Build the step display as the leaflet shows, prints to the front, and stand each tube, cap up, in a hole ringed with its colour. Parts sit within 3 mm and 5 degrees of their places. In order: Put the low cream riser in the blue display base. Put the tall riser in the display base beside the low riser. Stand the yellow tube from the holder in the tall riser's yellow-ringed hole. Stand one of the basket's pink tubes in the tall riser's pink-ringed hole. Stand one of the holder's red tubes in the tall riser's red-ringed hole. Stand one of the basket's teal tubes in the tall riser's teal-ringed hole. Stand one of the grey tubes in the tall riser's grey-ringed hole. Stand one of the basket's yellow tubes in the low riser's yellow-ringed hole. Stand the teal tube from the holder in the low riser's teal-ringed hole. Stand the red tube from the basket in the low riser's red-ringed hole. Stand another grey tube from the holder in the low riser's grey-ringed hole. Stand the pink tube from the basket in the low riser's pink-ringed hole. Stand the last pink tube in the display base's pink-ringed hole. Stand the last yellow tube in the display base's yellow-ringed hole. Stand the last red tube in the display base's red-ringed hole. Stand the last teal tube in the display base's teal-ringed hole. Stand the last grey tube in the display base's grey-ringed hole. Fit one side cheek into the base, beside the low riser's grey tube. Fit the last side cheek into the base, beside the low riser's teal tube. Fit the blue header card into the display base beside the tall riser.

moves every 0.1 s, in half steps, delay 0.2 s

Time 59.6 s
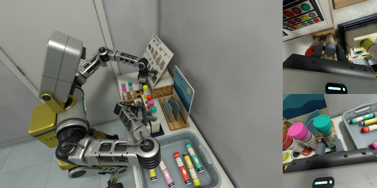C544 R510655360583554512515500401029e500611292 L496663434501600500475500403031e427598456

hold
R496498499 L500498500
R479486497 L500484500
R461472493e498472517 L500466500
R459470492500502500500e496456524 L500438500500502500500
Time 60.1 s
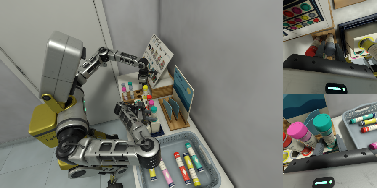C544 R509655360583554512515499401038e500611293 L496663434501600500475500403031e427597456

R468478485499508502500e495452520 L500412500500504500500
R478490460499526513500e490450511 L501388496500508500500
R487498431501546522500e487442489 L499372494500512500500
R503510411515558533500e484456442 L497366488500514500500
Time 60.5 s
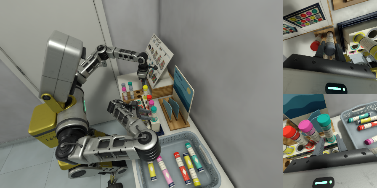C544 R502649357583556508510499401038e498601297 L496647434501600499473500404031e426590454

R519522403530564540500e485496388 L497368480500516502500
R541532407542556543500e476536343 L496376468502516501500
R560538417548542544500e453558328 L494388458502514500500
R577538427548540546500e441556352 L491408447500512500500
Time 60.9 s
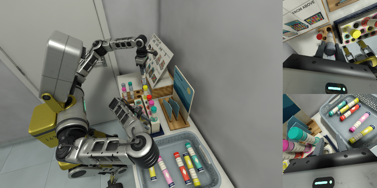C544 R503652338564576487467512406038e494599275 L495618430500600499462499408031e427579445

R591540436548546552500e446546398 L487432433500510500500
R596540439547550558500 L488466417500510500500
R591540436546552559500 L485494399500512500500
R584536440541550556500 L490516402500512500500e508490473
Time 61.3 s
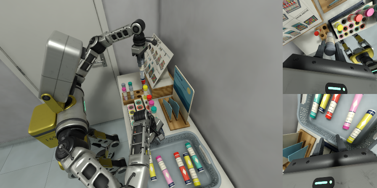C544 R521661323529596503431523431038e483609251 L492600417501600500454500411031e429572437

R574532449535548551500 L497528420500510500500
R569528456530546546500 L505536439498508500500
R567528455523538535500 L517548461498508500500
R565528453517528527500 L526558479500508500500
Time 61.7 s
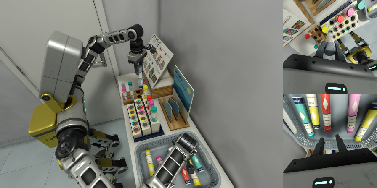C544 R536668311497597526407507463038e483613251 L491603399501600501447501415031e430570432

R553524458510516516500 L532572494500508500500e523530501
R537520468 L536586505e524536504
R520512481 L531578509e520534507
L518554506500502500500e512524507
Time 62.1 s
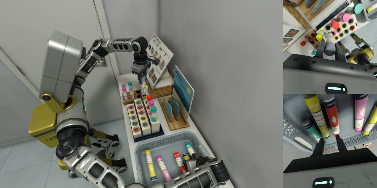C544 R551674301483589542402489484038e491619261 L497618394500600500442500419031e437578431

L506528500e503512505
R500502500 L500510500
hold
R500500500
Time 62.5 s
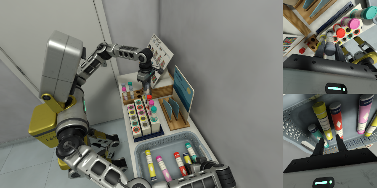C544 R552675299484590541402490483038e491619262 L500629395500600500441500419031e439581432

hold
hold
R500502500500500500496 L500502502
R502508500 L500510502
R502518500 L500520500
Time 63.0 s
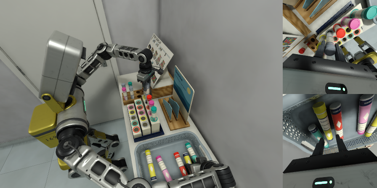C544 R552675299484590541402490484034e491619262 L500629395500600500441500419031e439581432

R502530500 L500526500
R501540498500502500500 L500530500
R501544498 L500542500
R502540500 L500552500
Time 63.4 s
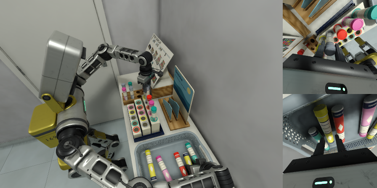C544 R553681299484590541402490484034e491622263 L500634395500600500441500419031e439584434

R500530502 L500546500e502514508
R498520500 L500532500e499506504
R500510498 L500514500500500498500
L500504500
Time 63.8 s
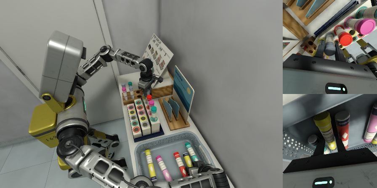C544 R553688299484590541402490484034e492625264 L500644395500600500441500419031e440587435

hold
hold
R500500500500500500466 L500502500500500500510
L500502500500500500509
hold
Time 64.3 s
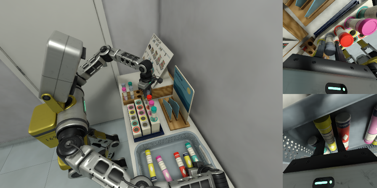C544 R553689299484590541402490484034e492625265 L500644395501600500441500419031e440587436

hold
R500492500 L500486500
R500478500 L500460500
R500454500e500474492 L500444500
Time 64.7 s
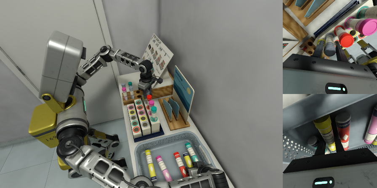C544 R553689299484590541402490484028e492625264 L500644395501600500441500419040e440587436

R499430502e500462490 L498442500
R492410508494492493500 L494448508
R479396515486480479500 L486454518
R466398527480472468500 L474470535
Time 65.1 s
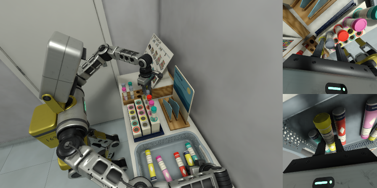C544 R553680299484590541402490484028e491620263 L500634395501600500441500419040e439584434

R452410539474466463500 L458492556500502500500e459492549
R442426549471462460500 L448512573500504500500e445500567
R431438561470460456500 L437532586500506502500e433514578
R419450572470458454500 L427546596500506502500e424526583
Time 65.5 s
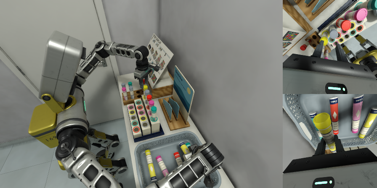C544 R544656306501597523408510462028e484609252 L493628405501600500440500420040e429581444

R412462577468456452500 L426554601500506500500e415534581
R411470580468456452500 L428556598500506500500e415538571
R409480582468456452500 L433552589500504502500e419538557
R410484584468456452500 L443544576500502502500e430536542
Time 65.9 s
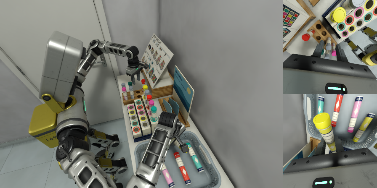C544 R527646321533594504432526432028e484603254 L478638426501600500437500423040e411588462

R410486584468456452500 L460532553e452524524
R408486585468456452500 L477520532
R408484587468458452500e525438667 L491508515
R411484588468458454500e501436685
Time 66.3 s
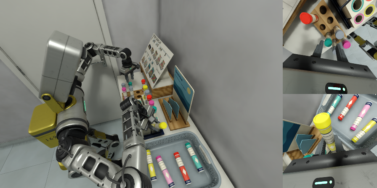C544 R507642340565576499469525408028e492592276 L467647440500600500436500424040e400594468

R418488584471462460500e464426680
R434492574477468466500e435426654
R463500559484480477500e436442607
R495510545491490488500e457468560
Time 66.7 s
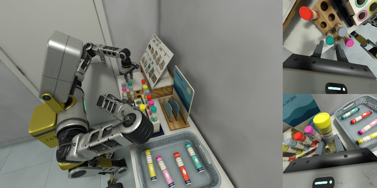C544 R489639358586551507503507400028e486577314 L466648441500600500436500424040e400594468

R526524529495494495500e487496524
R541534517498496499500e510514506
R533536508e514520505
R516530504
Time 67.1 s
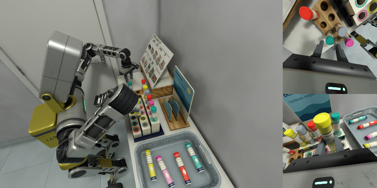C544 R490643367589544510511500401028e482575322 L466648441500600500436500423040e400594468

R504518501 L498500500
hold
hold
hold
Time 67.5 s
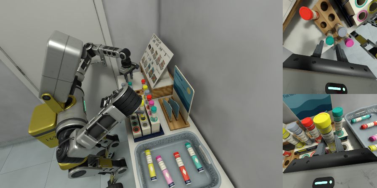C544 R493648368589544511512500401028e483577323 L466648441500600500436500423040e399594469

hold
R500510502 L500510500
R500520502 L500522500
R500526500 L500536502
R500528500 L500546502
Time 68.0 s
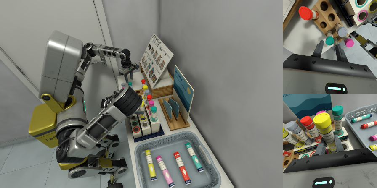C544 R493650368589544511512500401028e484579325 L466650441500600500436500423040e400595469

R500542500 L498548500
R500552500 L500546500
R498546500e501530529 L500534500
R498532500 L500522500
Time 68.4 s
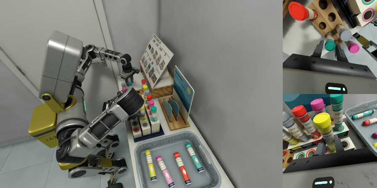C544 R493659368589544510512500401028e485585329 L466660441500600500436500424040e400599470

R498516500 L500510500
R500504500 L500504500
hold
hold
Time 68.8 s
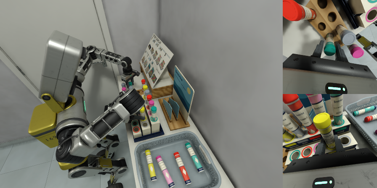C544 R493663368589544511512500401028e485588332 L466663441500600500436500423040e401600470

R500502500500500500510 L500500500500500500460
hold
hold
hold
R489492499 L500494500
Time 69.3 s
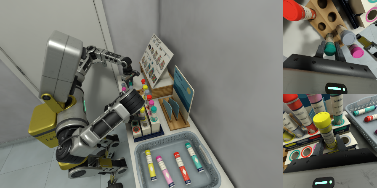C544 R493664368589544511512500401038e485588332 L466663441500600500436500423030e401600470

R468478496 L500482500
R457470494 L500464500
R463474493 L500446500e497478495
R475484482491500504500e491482496 L500424500e496466493
R485492463474498513500e489460480 L501404498500498500500e497462488
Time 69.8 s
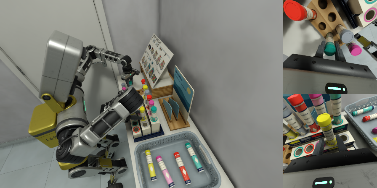C544 R487659367589544511512500401038e483586334 L466658441500600500436500423030e400597470

R493500446455492526500e498448449 L501392496500494500500e502460485
R503508439440486542500 L502386493500494500500e508458482
R521516435436478551500e541488374 L507388486500494500500e513454476
R540518430439470554500e543506351 L511392479500494502500e521452470
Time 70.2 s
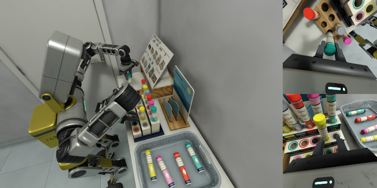C544 R484658358582558502518478404038e484578323 L466636441500600500438500422030e400589466

R554520427446464555500 L512412472e523458469
R564520426451460553500 L513440468500498500500
R568520425455456550500 L515464468500496500500
R574520424458454547500 L518488463
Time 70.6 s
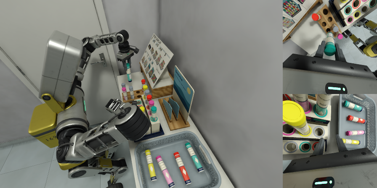C544 R493662343554583486552455428038e490580291 L469615436500600500440500420030e404580460

R578520425460452547500e504548425 L520508456500498500500
R584522422460448547500e509560444 L524534447500496500500
R589522418458444546500e512562464 L528556437500496500500
R592522415455442544500 L530570431500496500500
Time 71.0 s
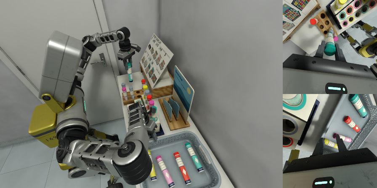C544 R509666326527592473587464465038e491591273 L472614427500600500442500418030e411578456

R596520414453440543500 L531576426500494498500
R594520421463450532500e514532513 L528572431e547508474
R586520433478466518500e511536503 L524560440
R564518451489482507500e506524500 L520542456
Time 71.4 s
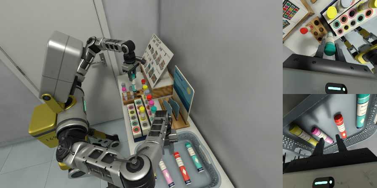C544 R530671308512587453599493512038e494599273 L479629412500600500446500416030e421580451

R540514471496492501500 L512526472
R521508486 L505512486
hold
hold
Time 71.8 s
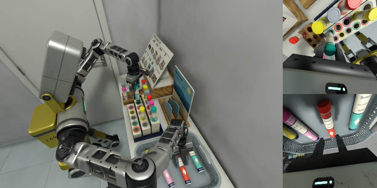C544 R541675298512585448597500524038e494603272 L482638403500600500446500416030e426581448

hold
hold
R500508502500500500496 L500508500
R500518502e505518503 L500520500
R500532502e504526499 L500526500
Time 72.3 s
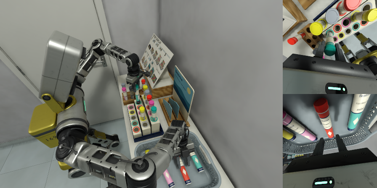C544 R542675298513585448597500524036e494603273 L483638403501600500446500416030e426581448

R500542500e505526503 L500530500
R500544500e506524507 L500542500
R500540502 L500552502
R500530502 L500546500
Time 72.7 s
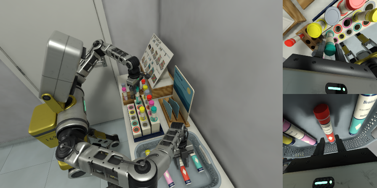C544 R542683298513585448597500524034e496609273 L483644403500600500446500416030e427584449

R500520500 L500532500
R500510500 L500514500
hold
hold
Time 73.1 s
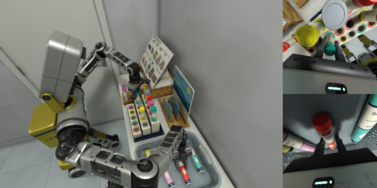C544 R542689298513585448597500524034e496611274 L483653403500600500446500416030e429587450

R500500500500500500466 L500502500500500500510
hold
hold
hold
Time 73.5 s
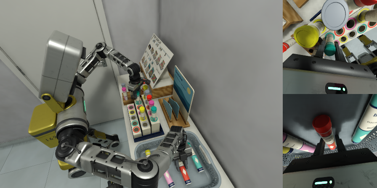C544 R542689298513585448597500524027e496611274 L483653403500600500446500416041e429587450

R498498500 L500494500
R500484500 L500472500
R500464500 L500450500
R500438500 L500446500
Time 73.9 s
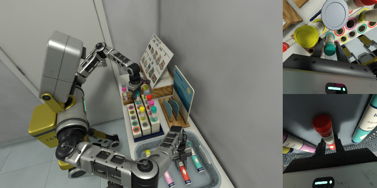C544 R542688298513585448597500524028e496611274 L483651403500600500446500416040e428587450

R499414502502502500500 L499452502e492476492
R498390507509510494500 L493462512500504502500
R497372511517516487500e476448469 L486474526500508500500
R492368518529524483500e470448464 L470498553500520500500
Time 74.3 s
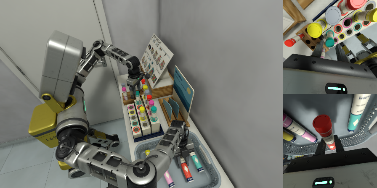C544 R542670299513586451598497521028e493604270 L482640404500600500445500417040e426582449

R488368528536530481500 L457520577500530500500
R481372538538532478500 L453534586500532500500
R473380550538532478500 L455536583500530500500e436532551
R464400564536530479500 L466530562500518502500
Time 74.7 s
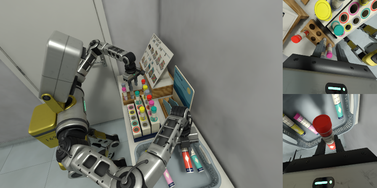C544 R539641305519594470598480498028e487594262 L474643418501600500430500429040e415587460

R455424577532528480500 L479518538
R447452594534528479500e495474512 L490510517
R436470609536530479500e497472519
R429478614538532478500e501472529
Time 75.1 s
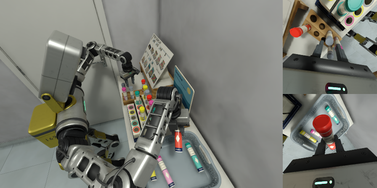C544 R530624321530595490590468470028e485588263 L469648428500600500424500435040e407591465

R428478617540532478500e503470538
R429478619540530478500e503462553
R430478618540530478500e502458567
R430476618540532478500e497454581
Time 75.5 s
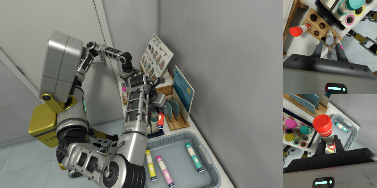C544 R514619347546589507573467440028e485581272 L469648428500600500425500434040e407591465

R430476616540532478500e491450595
R433482611538530478500e483452605
R437492602538528480500e476458609
R447520587534526481500e477474605
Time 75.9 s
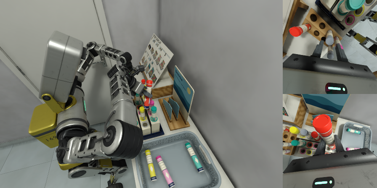C544 R499614372563575518551477417028e483570292 L469648428500600500425500434040e407591465

R458548570531524482500
R468584553531524482500
R477608539529524485500
R485614524520516489500e496544592
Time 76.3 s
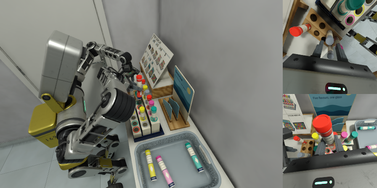C544 R489624388577560521532492405028e479568316 L469648428500600500425500434040e407591465

R493604512509506496500e500544566
R497576503504502499500e504536540
R498548499e503524522
R498522499
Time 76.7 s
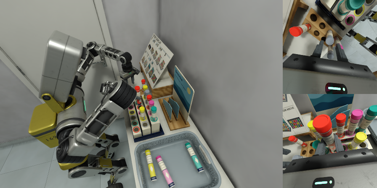C544 R488646391582554520524500403028e479577331 L469648428500600500425500434040e407591465

R500506500
hold
hold
hold
R502508501 L500510500
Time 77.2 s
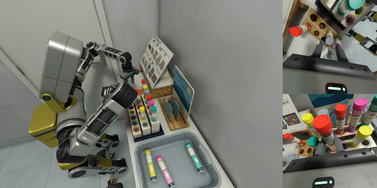C544 R487649391582554520524500403028e479579333 L469648428500600500425500434040e407591465

R505520503 L500522502
R502526501 L500536502
R500530500 L500544500
R500542500 L500548500
R500552500 L500546500e503512503
